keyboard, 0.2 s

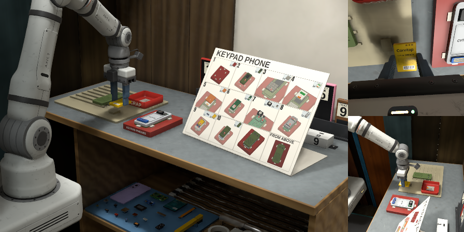R -182 594 1735, -1 100 0, 76 0 -65, 43. Camera 665, 0 35 94, 100 -1 0

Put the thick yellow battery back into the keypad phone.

> d40 s24 x8
